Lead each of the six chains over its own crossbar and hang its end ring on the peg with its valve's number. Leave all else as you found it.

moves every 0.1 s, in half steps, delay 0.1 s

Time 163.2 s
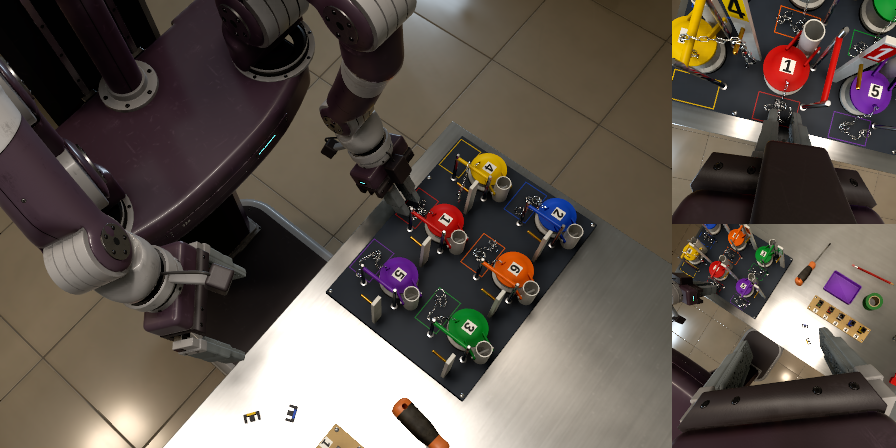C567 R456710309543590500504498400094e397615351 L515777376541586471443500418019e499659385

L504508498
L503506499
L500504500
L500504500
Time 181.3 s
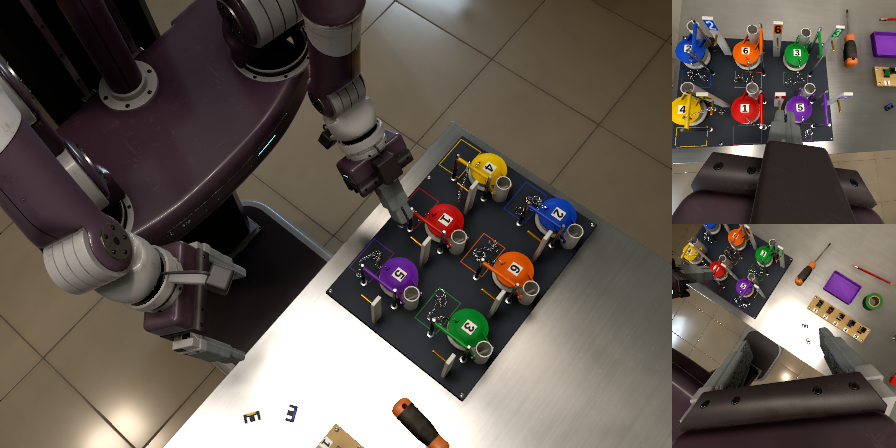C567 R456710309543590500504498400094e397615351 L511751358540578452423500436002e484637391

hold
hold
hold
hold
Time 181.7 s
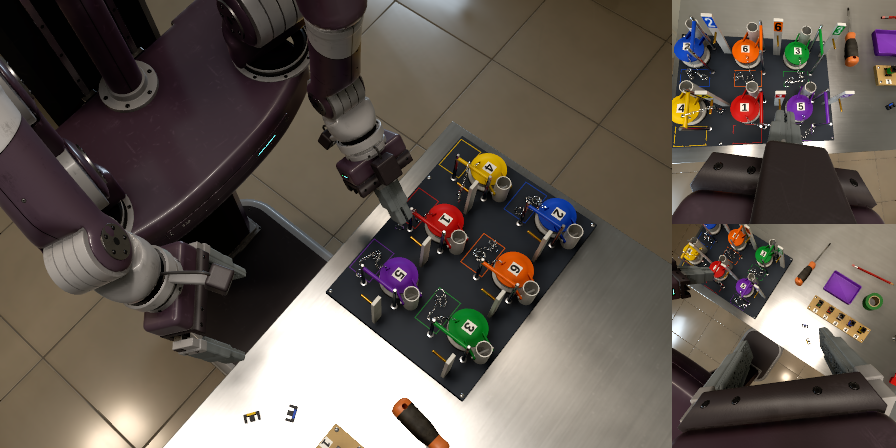C567 R456710309543590500504498400094e397615351 L511751359540578452423500436002e485637390

hold
hold
hold
hold
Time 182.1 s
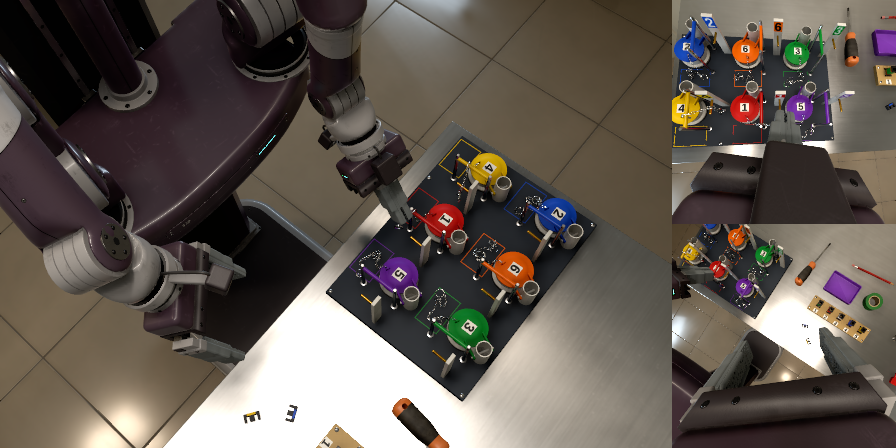C567 R456710309543590500504498400094e397615351 L511751358540578452423500436002e485637390

hold
hold
hold
hold
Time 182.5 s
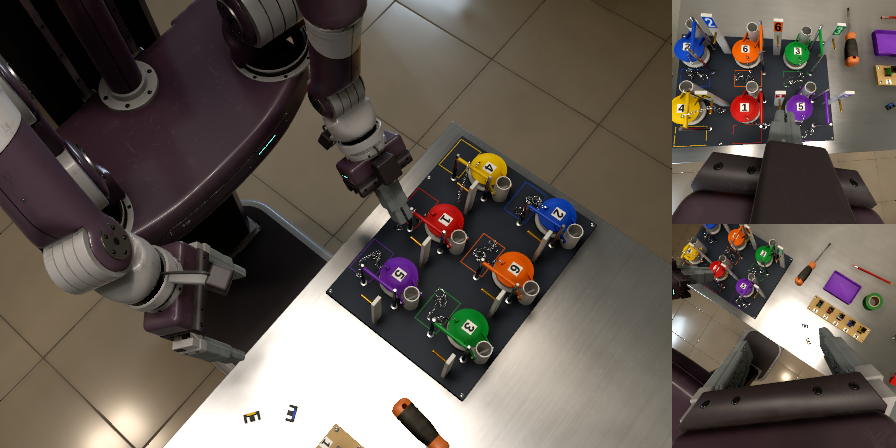C567 R456710309543590500504498400094e397615351 L511751358540578452423500436002e485637390

hold
hold
hold
hold
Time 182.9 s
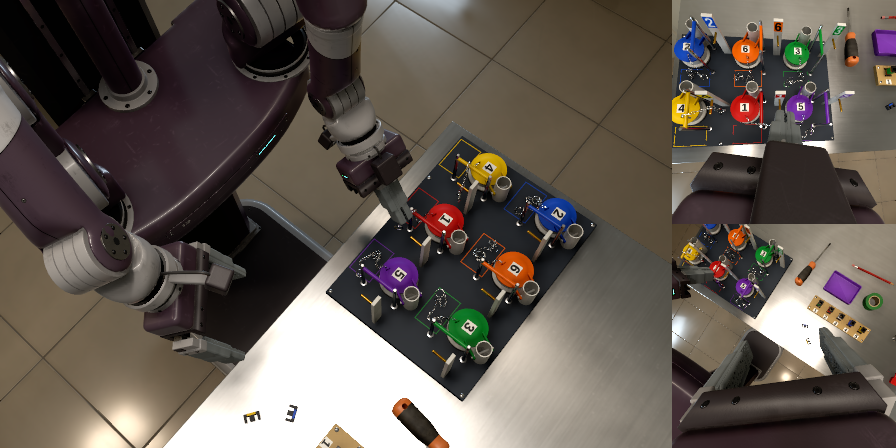C567 R456710309543590500504498400094e397615351 L511751358540578452423500436002e485637390

hold
hold
hold
hold
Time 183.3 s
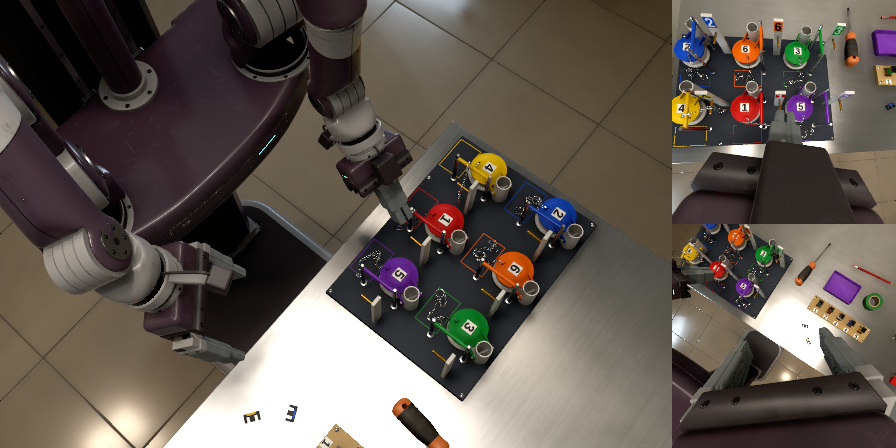C567 R456710309543590500504498400094e397615351 L511751358540578452423500436002e485637390

hold
hold
hold
hold
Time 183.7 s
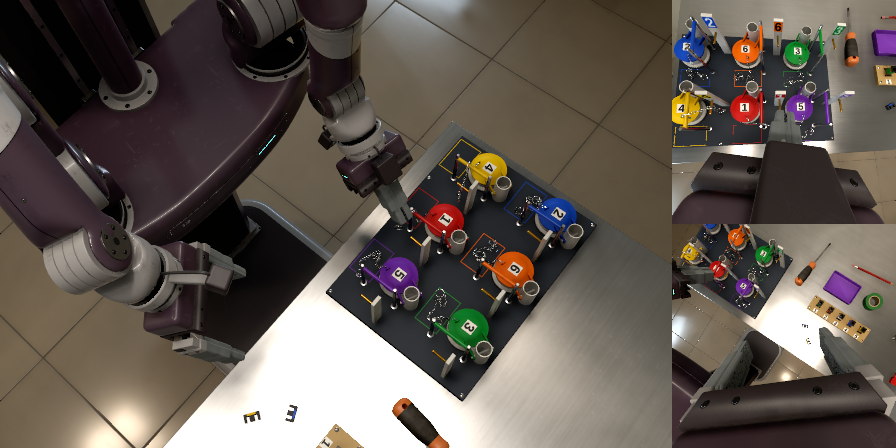C567 R456710309543590500504498400094e397615351 L511751358540578452423500436002e485637390

hold
hold
hold
hold
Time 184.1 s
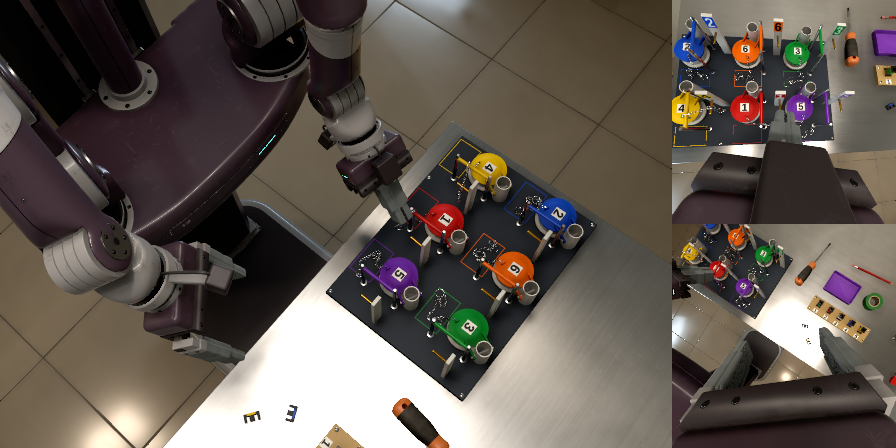C567 R456710309543590500504498400094e397615351 L511751358540578452423500436002e485637390

hold
L506496499
L510494495
L514494493500498500500
L513496491
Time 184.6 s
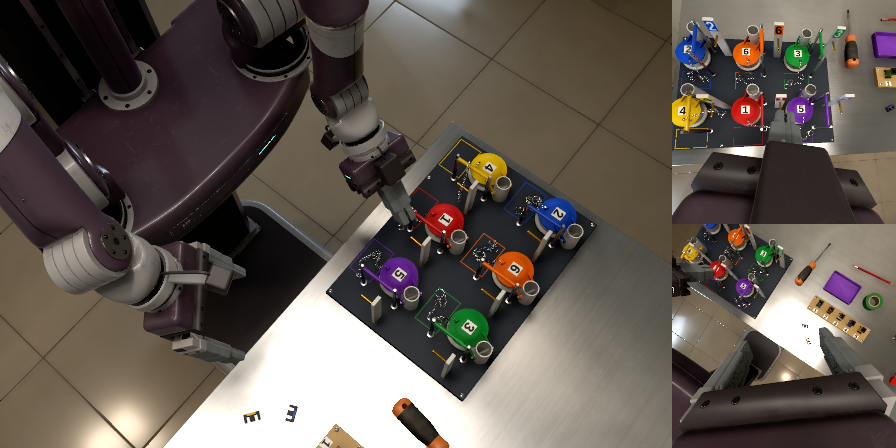C567 R456710309543590500504498400094e397615351 L512751358540578452423500436002e485637391

L513498491500498500500
L509502494
L506502494
L504502493
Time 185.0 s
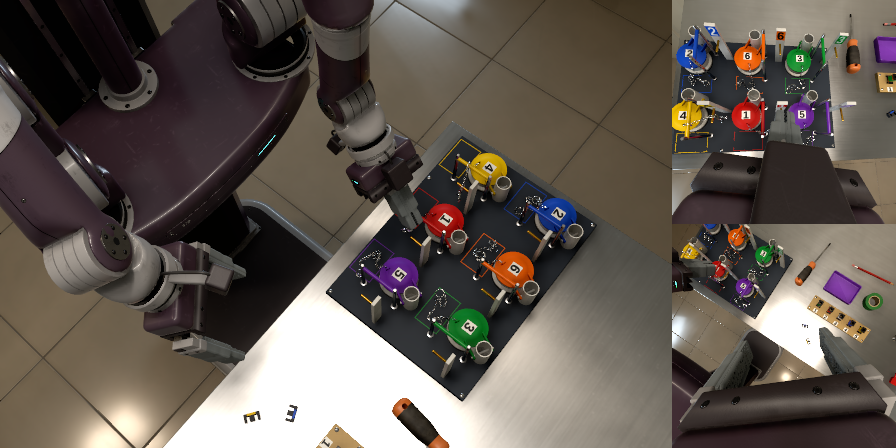C567 R456710309543590500504498400094e397615351 L515751356540578453424500435002e486637390

L502502494
L500502496
L500502496498502499500
L499502494
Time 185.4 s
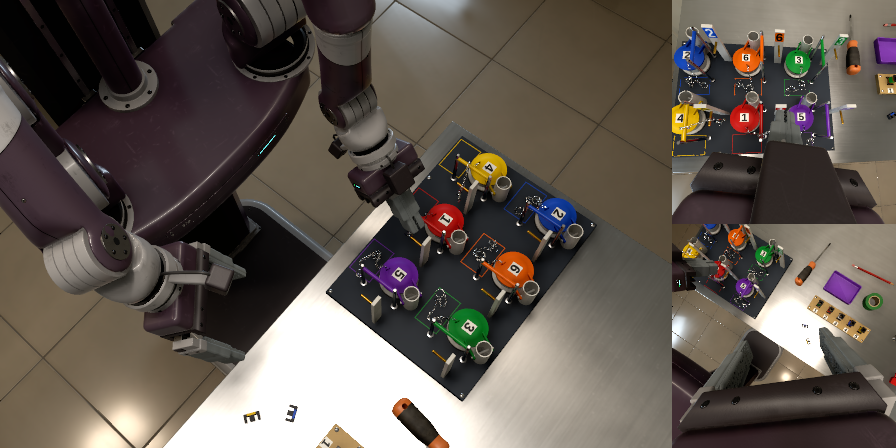C567 R456710309543590500504498400094e397615351 L515751355540578452424500435002e486638389

L500500496
L499500497
L501502498
L504502498
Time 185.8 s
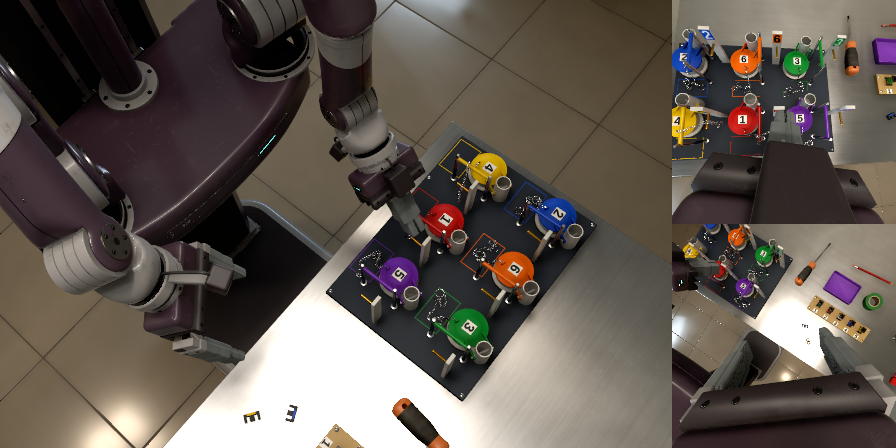C567 R456710309543590500504498400094e397615351 L515752354540578452423500436002e487638388

L506500494
L509498494
L509498494
L509500496500498500500
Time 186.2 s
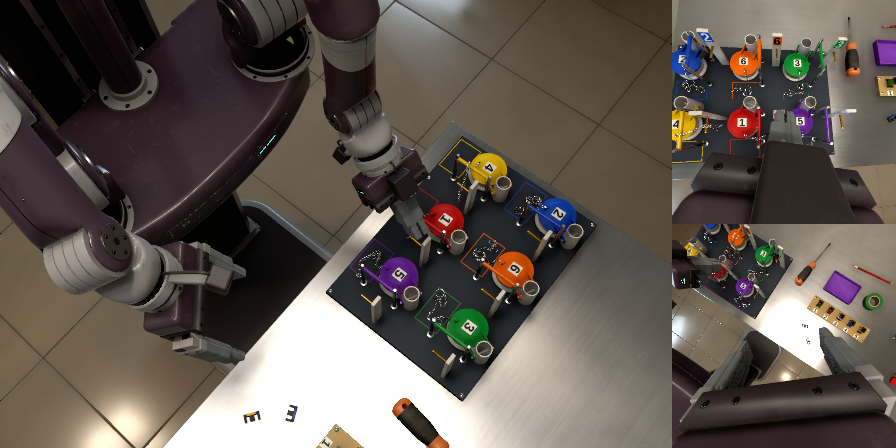C567 R456710309543590500504498400094e397615351 L517752352540578452423500436002e487639388

L506504502
L503510507500498500500
L504516509500496500500
L502518511
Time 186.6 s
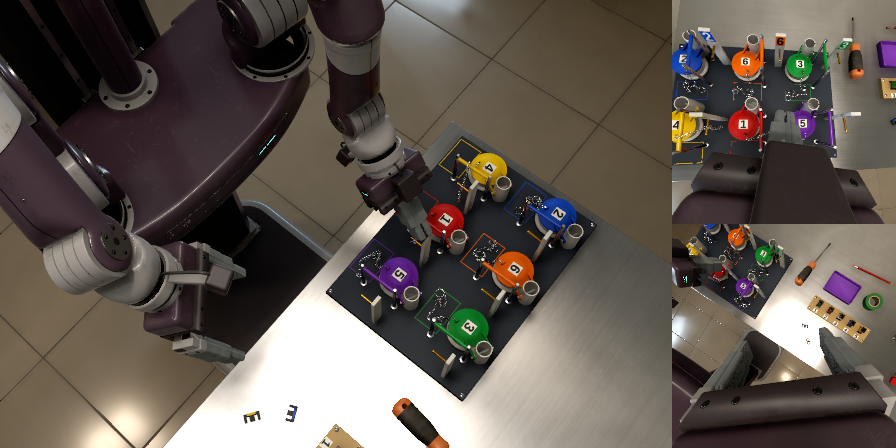C567 R456710309543590500504498400094e397615351 L518754353541578452424500435002e489640387

L502516511500498500500
L502512508500498500500
L500508507
hold
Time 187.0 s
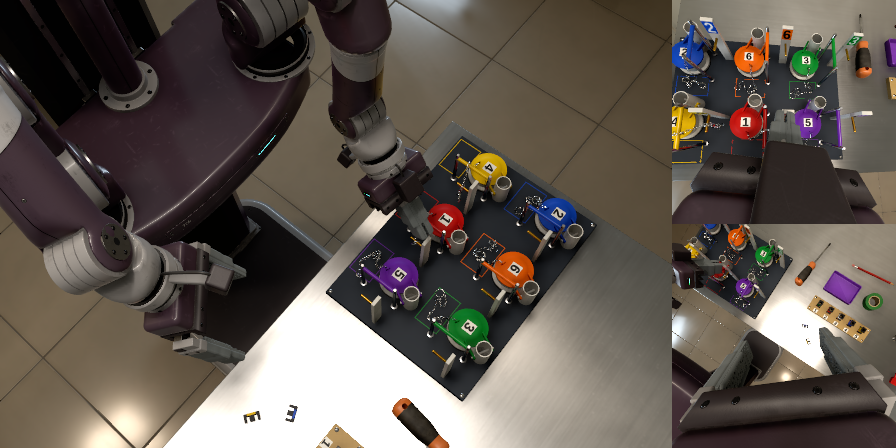C567 R456710309543590500504498400094e397615351 L519757355542578453425500433002e491643386

hold
hold
hold
hold
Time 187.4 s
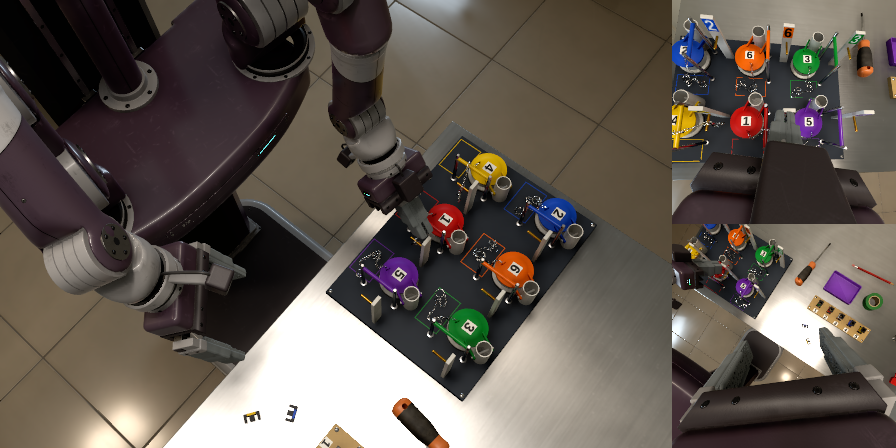C567 R456710309543590500504498400094e397615351 L519757355542578453426500433002e491643386

L500498500
hold
hold
hold
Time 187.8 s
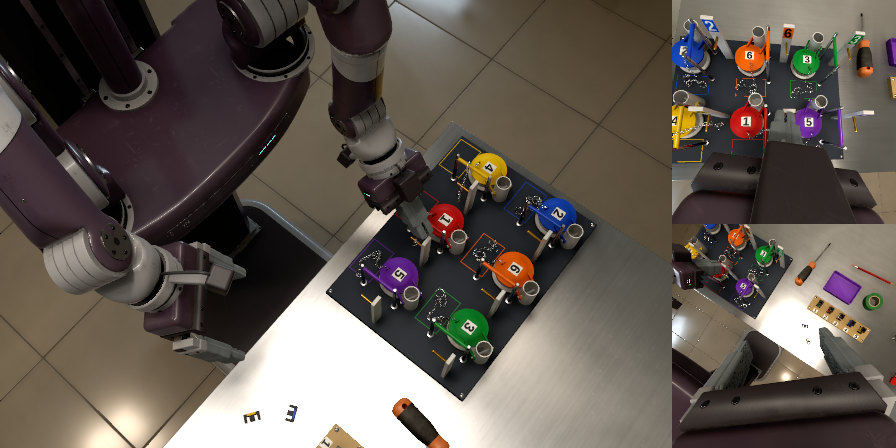C567 R456710309543590500504498400094e397615351 L519757355542578453426500433002e491643386

hold
hold
hold
hold
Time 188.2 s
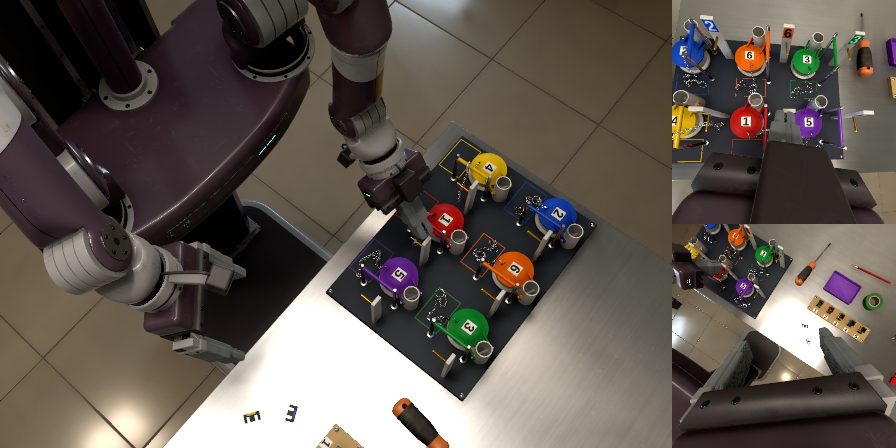C567 R456710309543590500504498400094e397615351 L519757355542578453426500433002e491643386

hold
hold
hold
hold
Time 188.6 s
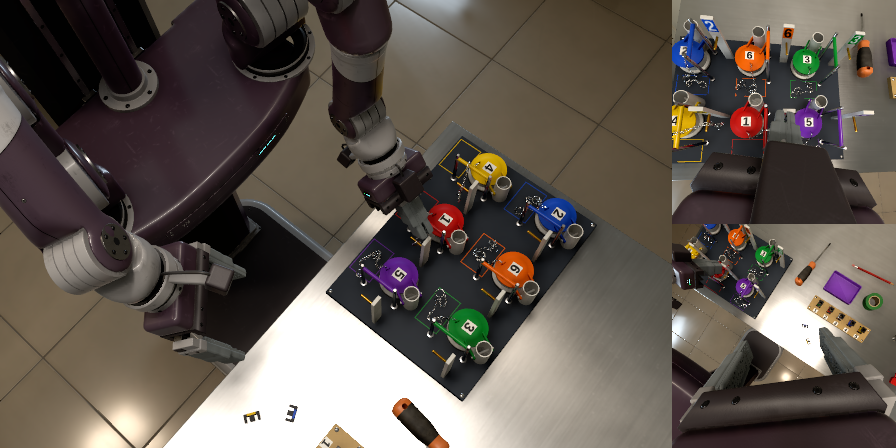C567 R456710309543590500504498400094e397615351 L519757355542578453426500433002e491643386

hold
hold
hold
hold
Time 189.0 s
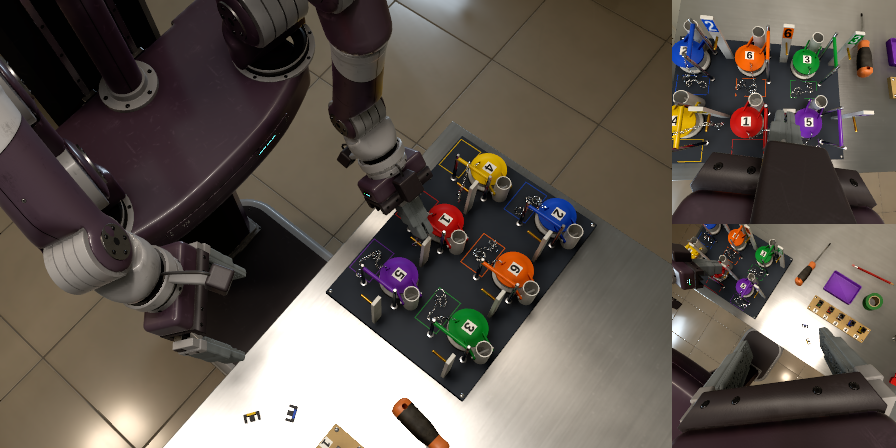C567 R456710309543590500504498400094e397615351 L519757355542578453426500433002e491643386

hold
hold
hold
hold
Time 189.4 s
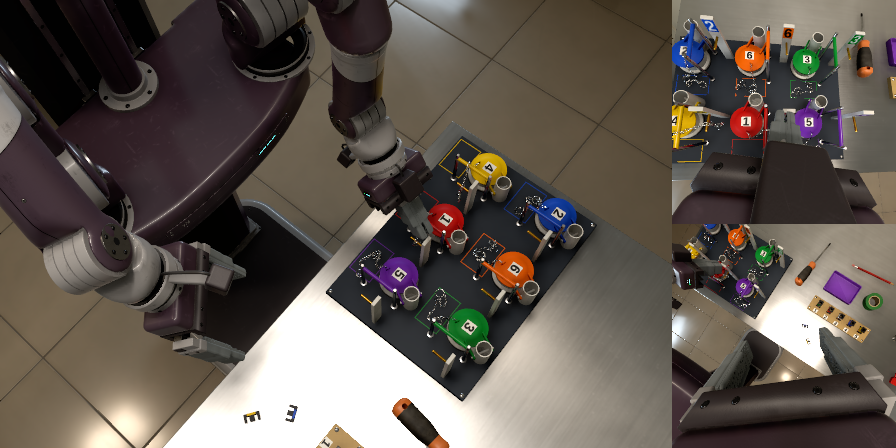C567 R456710309543590500504498400094e397615351 L519757355542578453426500433002e491643386

hold
hold
hold
hold
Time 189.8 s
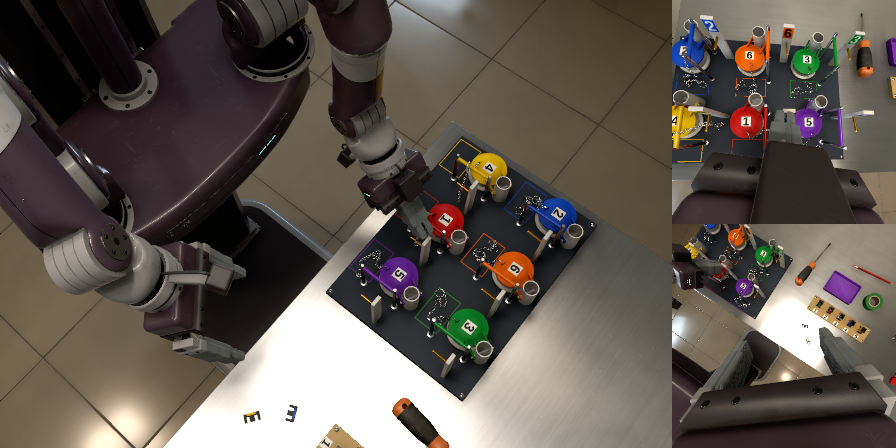C567 R456710309543590500504498400094e397615351 L519757355542578453426500433002e491643386

hold
hold
hold
hold
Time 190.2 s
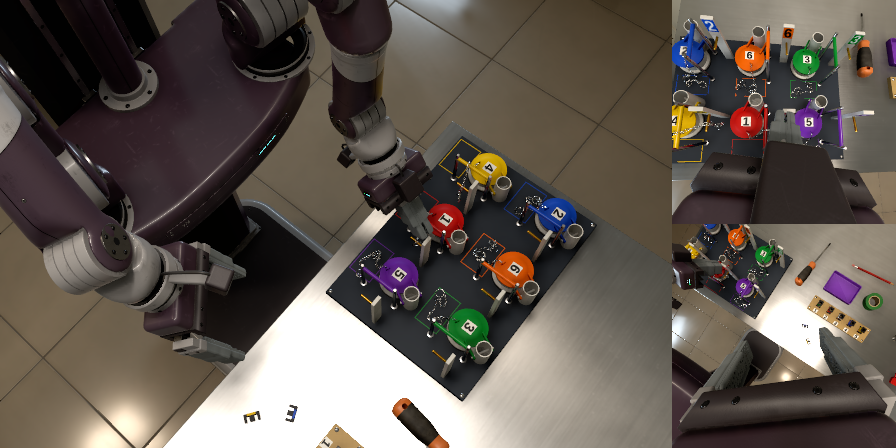C567 R456710309543590500504498400094e397615351 L519757355542578453426500433002e491643386

hold
hold
hold
hold
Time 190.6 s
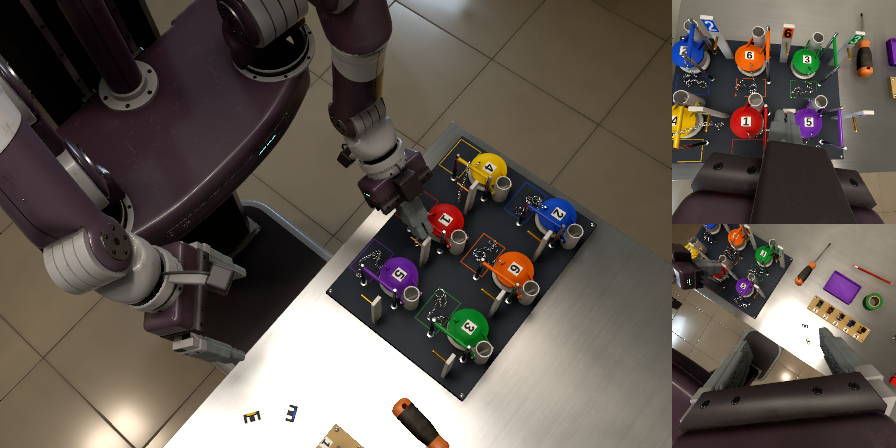C567 R456710309543590500504498400094e397615351 L519757355542578453426500433002e491643386

hold
hold
L499500502500500500512
hold
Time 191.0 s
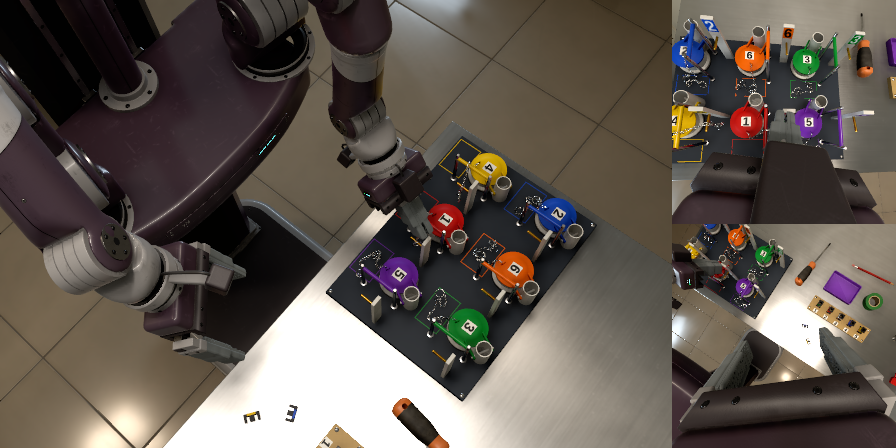C567 R456710309543590500504498400094e397615351 L519757355542578453426500433008e491643386

L500498500
hold
hold
hold
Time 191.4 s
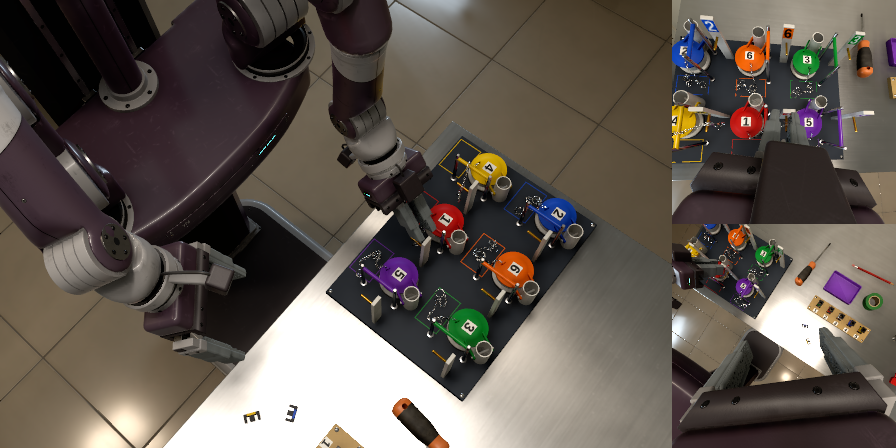C567 R456710309543590500504498400094e397615351 L519757355542578453426500433014e491643386

L496496502
L492492505
L486490507501500503500
L481490507501498506500
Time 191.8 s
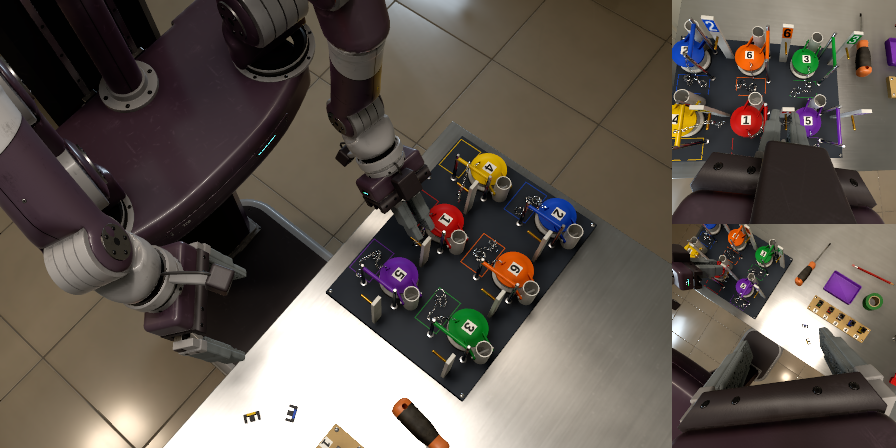C567 R456710309543590500504498400094e397615351 L518756355541578453426500433014e491643386

L472504503506496513500
L461520499508494521500
L454534494512492526500
L450542492515490529500
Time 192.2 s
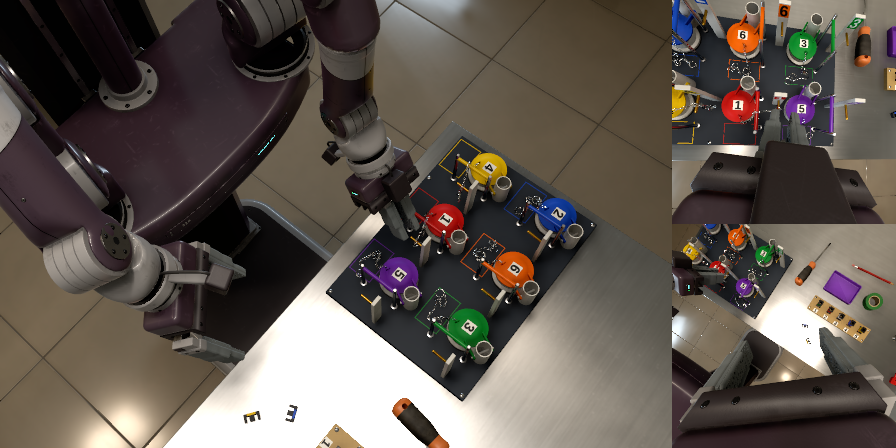C567 R456710309543590500504497400094e397615351 L511758355534584458428494431014e488641385

L449544491517490530500
L452540493516490527500
L463530495514494519500
L476520497510496511500
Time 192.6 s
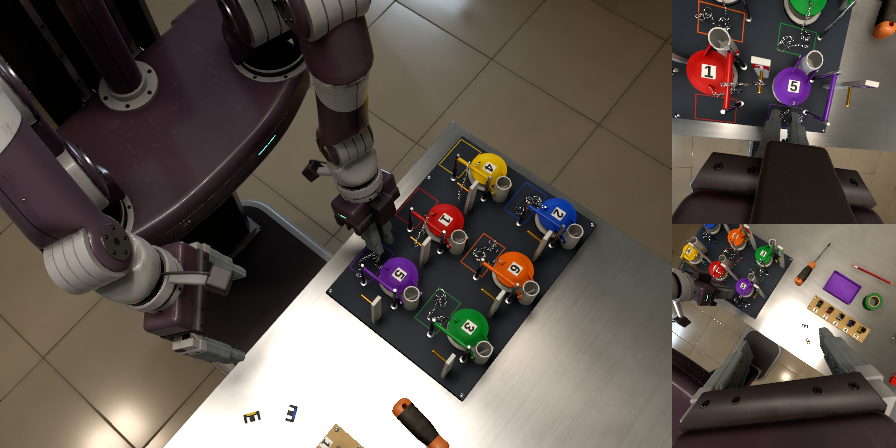C567 R456710309543590500504497400094e397615351 L501767354519594471435490424014e487644377

L488510500
L496502502501500503500
L499498502
hold
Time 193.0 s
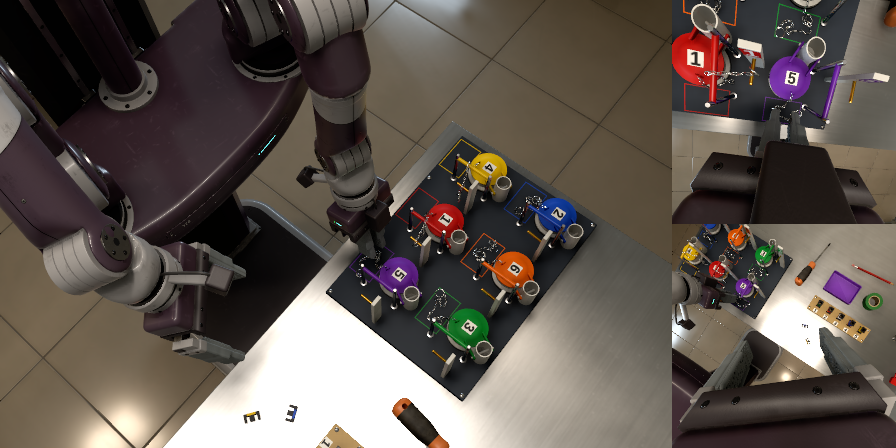C567 R456710309543590500504498400094e397615351 L499769353516595474436490423014e486646375

hold
L498500499498504499500
L497502498497510498500
L494504498496518495500
L491504499495524492500
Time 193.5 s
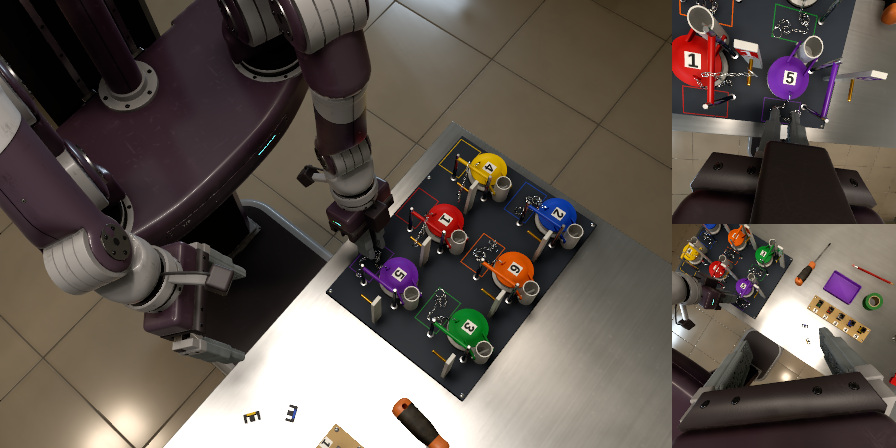C567 R456710309543590500504498400094e397615351 L499770353516595472434489426014e486646375

L488506497496528491500
L488506497495530490500
L488506497495530490500
L488506500495530490497
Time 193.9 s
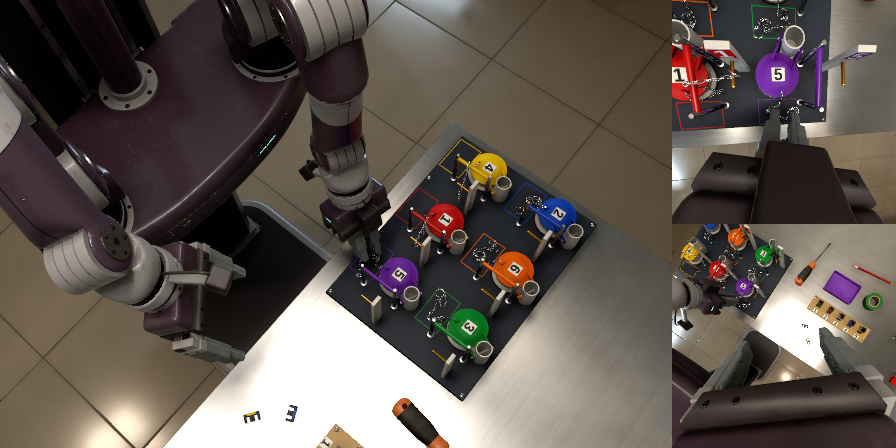C567 R456710309543590500504498400094e397615351 L497771352516593466420492440014e486649374

L489508498493530488500
L489508498493528488500
L492512495496522491500
L494516494497514493500
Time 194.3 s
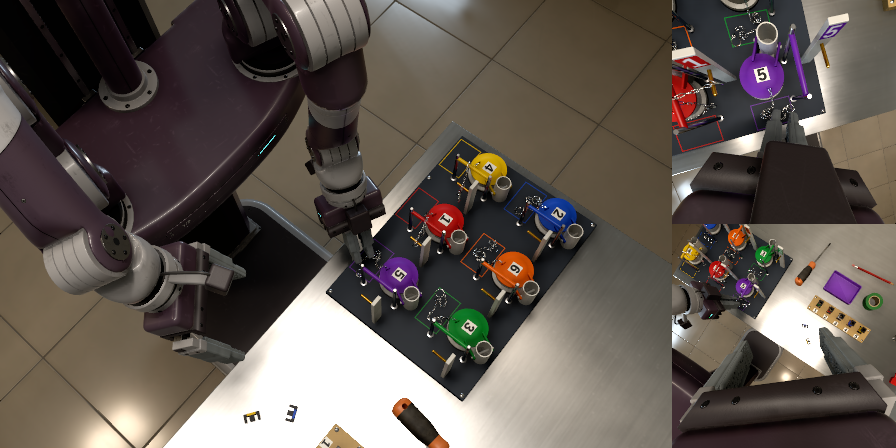C567 R456710309543590500504498400094e397615351 L495773351516590459409497459011e486652373

L497516493498508496500
L500510496
L501506498
hold
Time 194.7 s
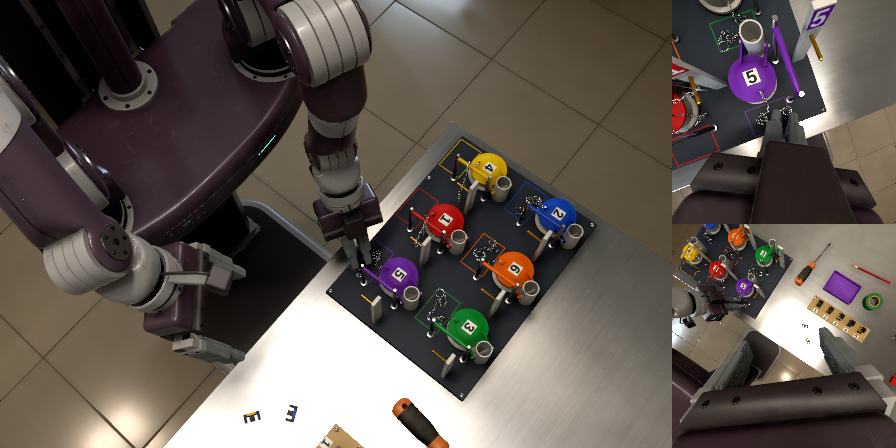C567 R456710309543590500504498400094e397615351 L494776350516589457406500466011e487656371

hold
L500498500
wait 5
L501498503
hold
hold
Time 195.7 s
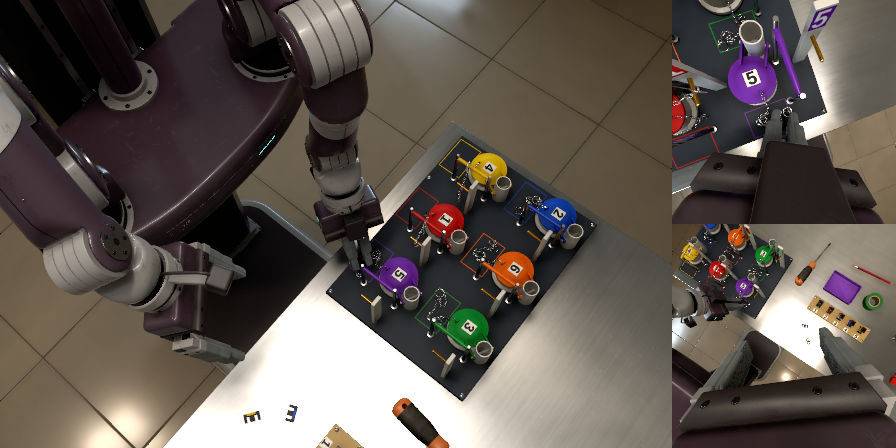C567 R456710309543590500504498400094e397615351 L494776350516589457406500465011e487656371

hold
L500504500
L503508499502500501500
L503510499
L501508498
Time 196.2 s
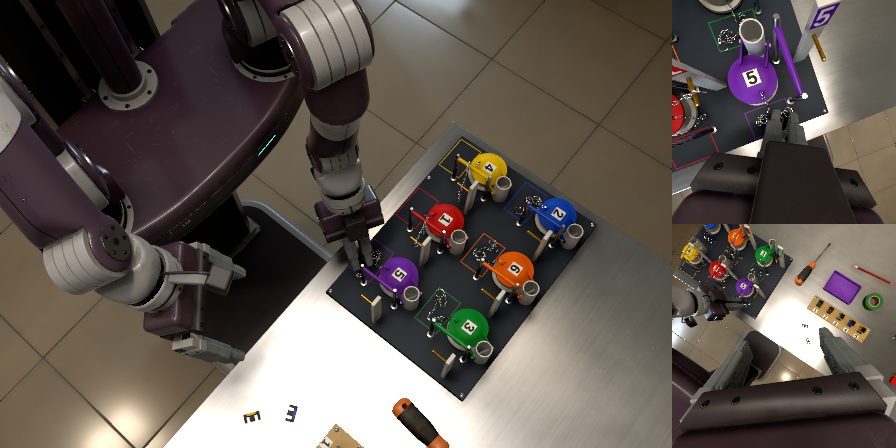C567 R456710309543590500504498400094e397615351 L494777350515589457406500466011e488657371

L499508497
L499506497
L500504500
L500502500
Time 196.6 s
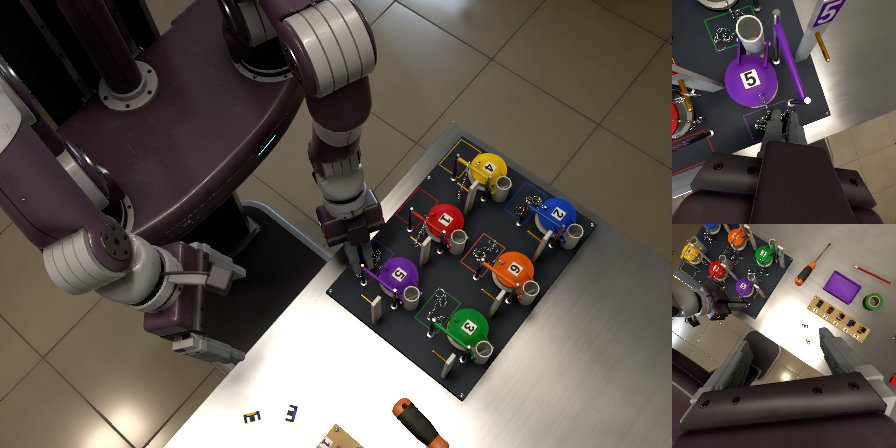C567 R456710309543590500504498400094e397615351 L495779349515589458406500465011e488659370

L500502500
hold
hold
L500498500500500500489
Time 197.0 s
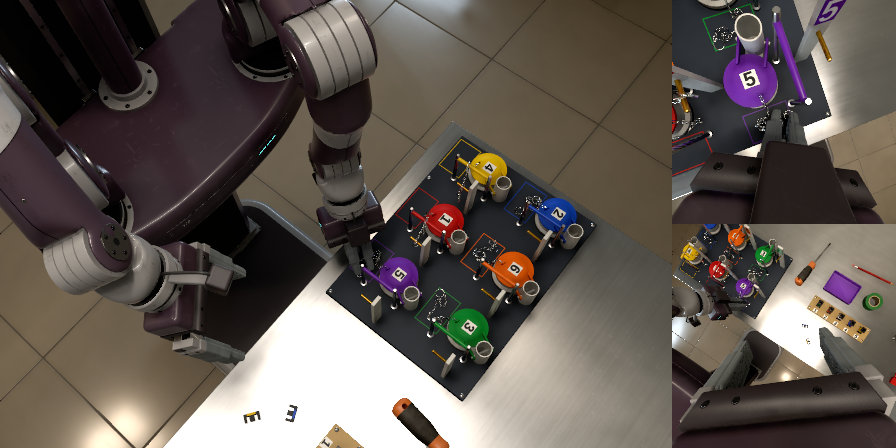C567 R456710309543590500504498400094e397615351 L495780349515589458406500465011e488659369

hold
hold
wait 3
L500496504
L498490506
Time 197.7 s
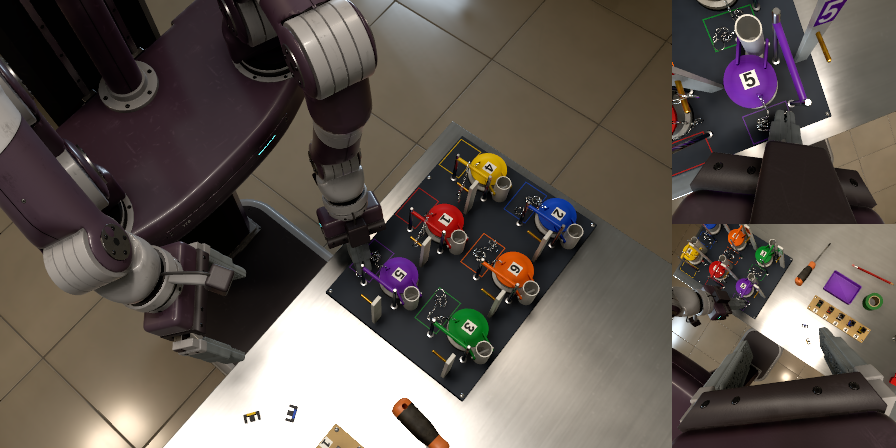C567 R456710309543590500504498400094e397615351 L495780349515589458406500465002e488659369

L497480508
L498470511498498499500
L502458508497496498500
L506448502495496497500
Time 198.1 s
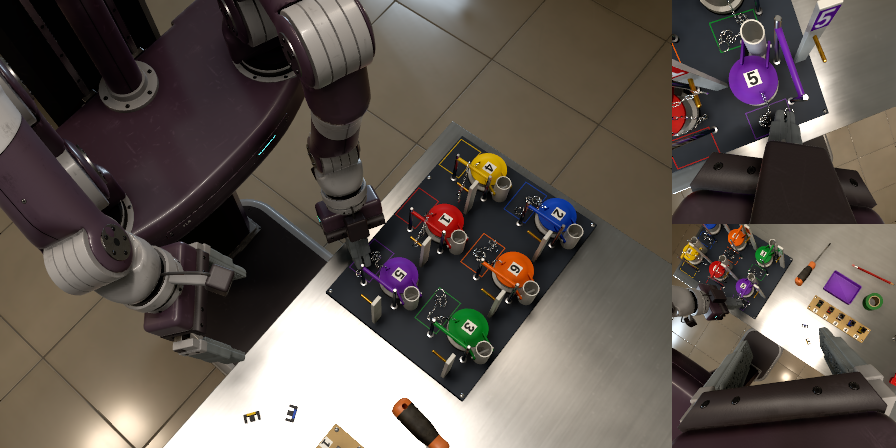C567 R456710309543590500504498400094e397615351 L495776350516589457406500465002e487656371

L514440490493494496500
L520434480492490495500
L523432475490490496500
L524430473489492495500
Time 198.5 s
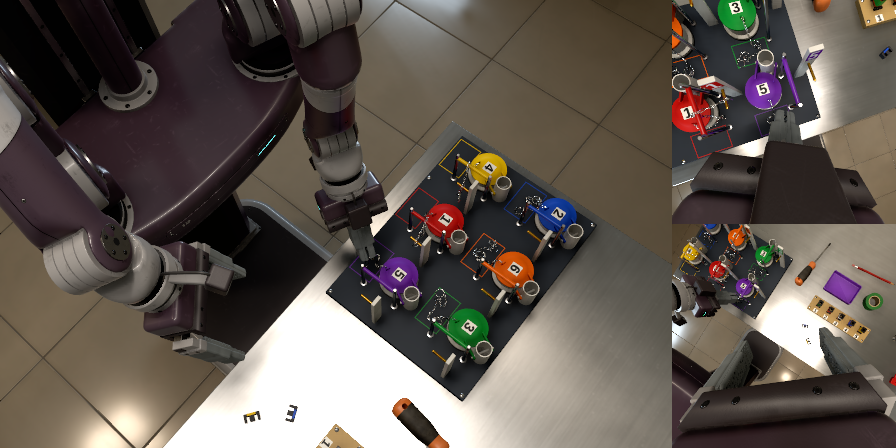C567 R456710309543590500504498400094e397615351 L497764349520586454408501461002e484645378

L520432472492494495500
L514436471493496496500
L503446469492500497500
L492460469492502497500
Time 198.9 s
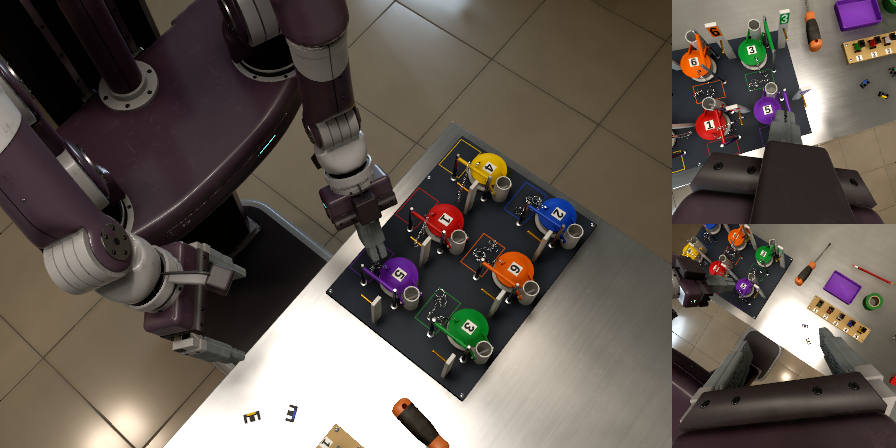C567 R456710309543590500504498400094e397615351 L501749343525583450410501456002e479635386

L480476468494506498500
L471492472496512500500
L466504478498514499500
L466510486498512499500
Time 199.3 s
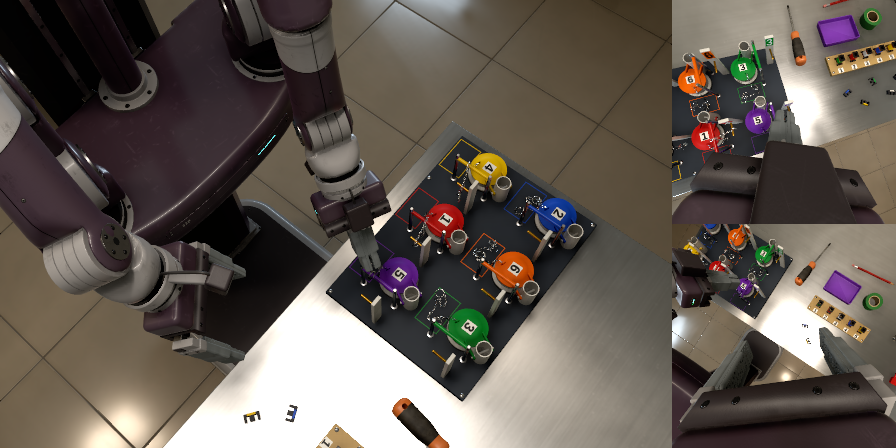C567 R456710309543590500504498400094e397615351 L498744336524580445408500460002e475632387

L469516492499510502500
L476518497499508502500
L486518500
L493518503500502500500
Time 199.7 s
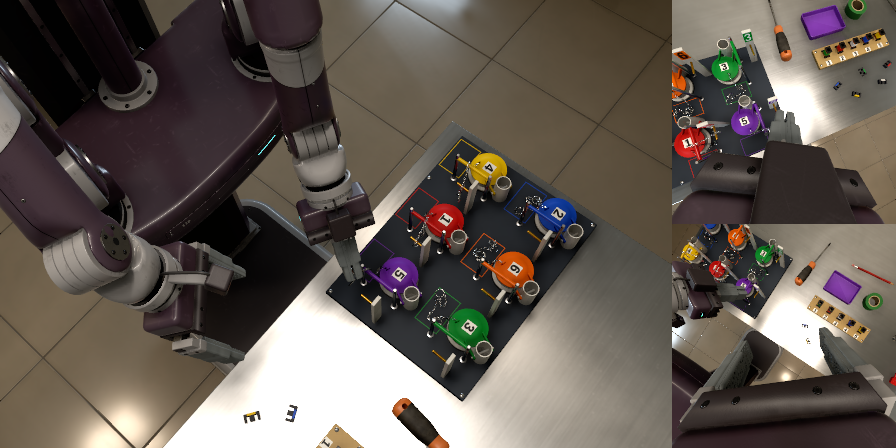C567 R456710309543590500504498400094e397615351 L491747334520580443406500467002e474634384

L497512505
L498506503
L499502502
hold
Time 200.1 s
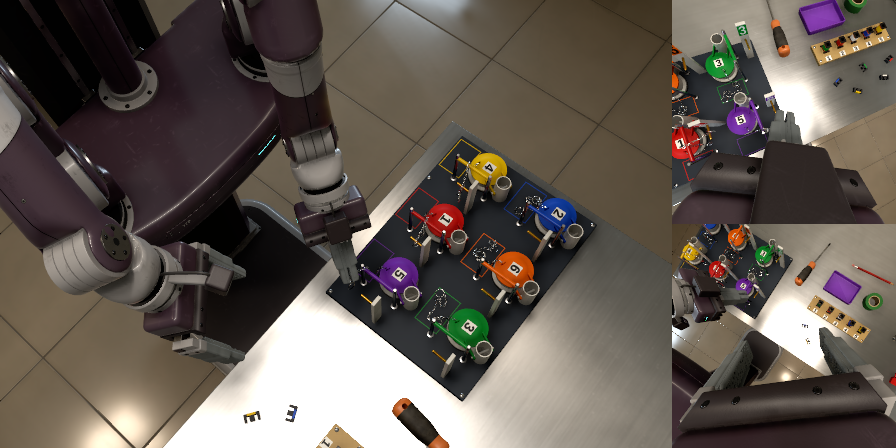C567 R456710309543590500504498400094e397615351 L490750334519580443405500468002e474636382

hold
hold
hold
hold
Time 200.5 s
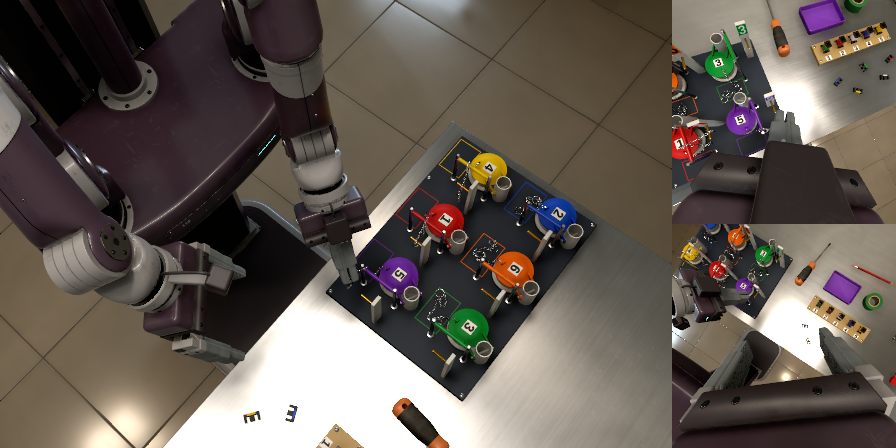C567 R456710309543590500504498400094e397615351 L490750334519580443405500468002e474637381

hold
hold
hold
hold
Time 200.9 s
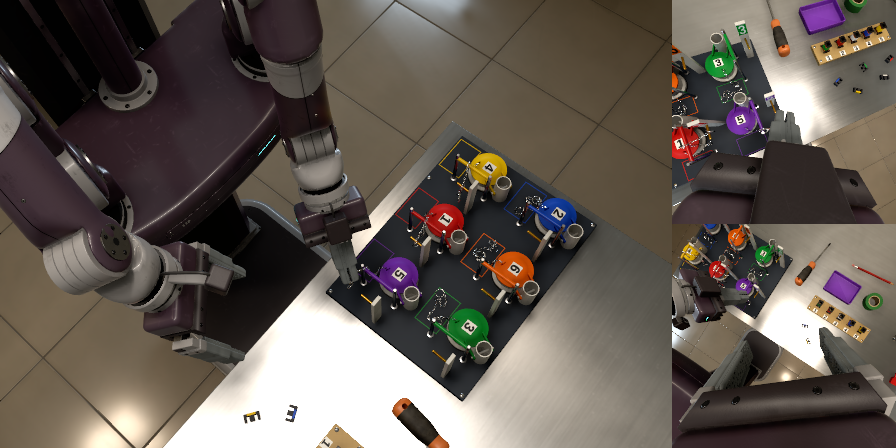C567 R456710309543590500504498400094e397615351 L490750334519580443405500468002e474637381

hold
hold
hold
hold
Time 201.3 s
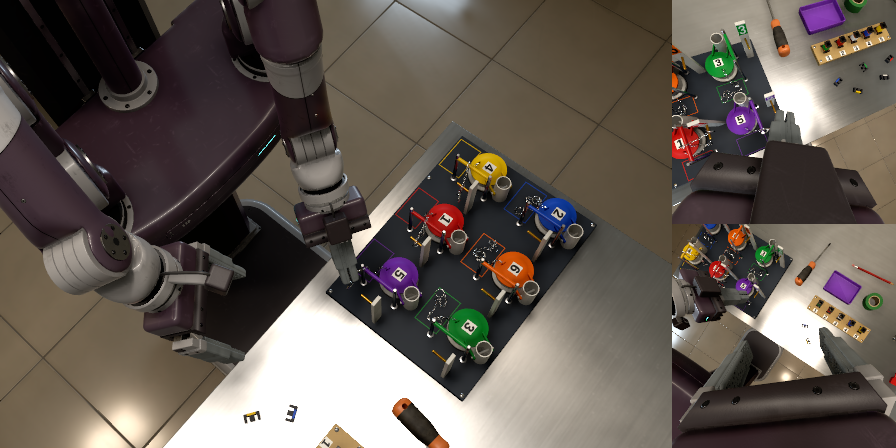C567 R456710309543590500504498400094e397615351 L490750334519580443405500468002e474637381

hold
hold
hold
hold
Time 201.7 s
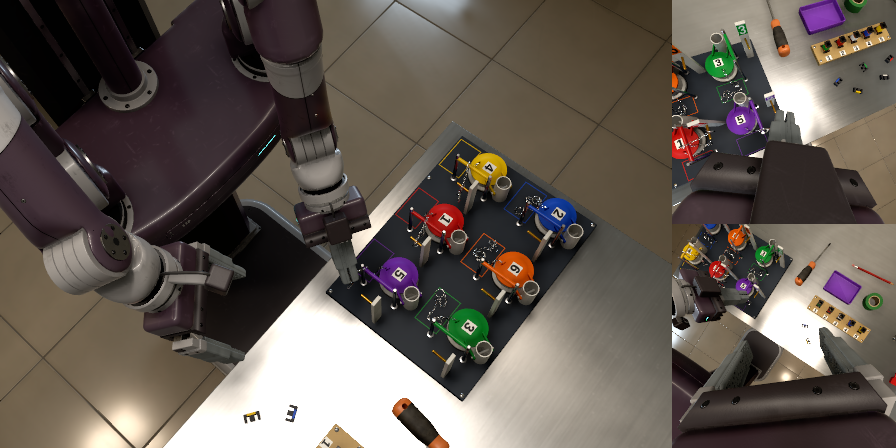C567 R456710309543590500504498400094e397615351 L490750334519580443405500468002e474637381

L504504500
L510506499500498500500
L511508498500496500500
L510506499
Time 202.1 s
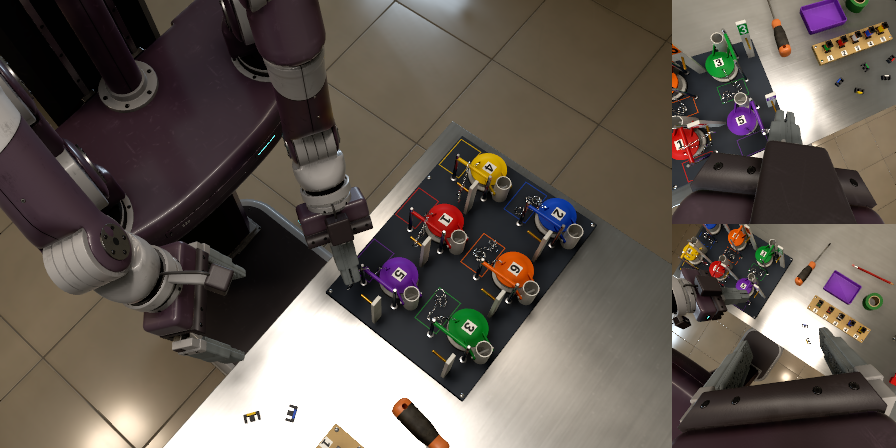C567 R456710309543590500504498400094e397615351 L491751334520580443405500467002e475637381

L508504498500498500500
L508502495
L505502492
L505504492
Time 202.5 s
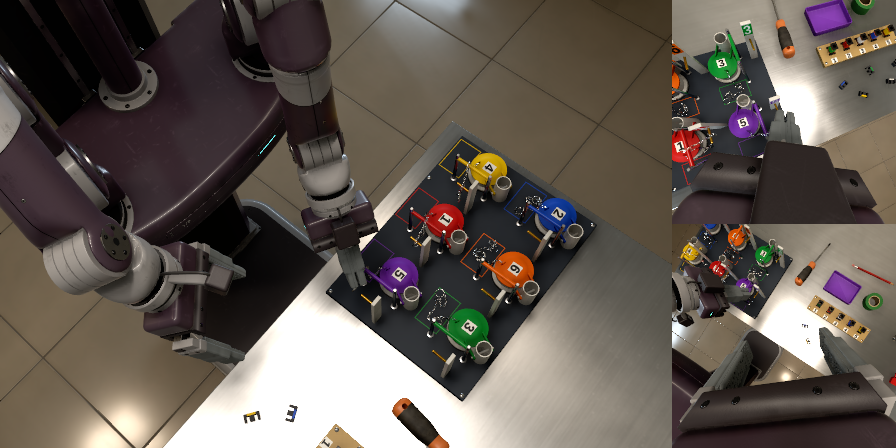C567 R456710309543590500504498400094e397615351 L493752333521580444406500466002e476639380

L504506493
L504506493
L505504492498498499500
L505502492
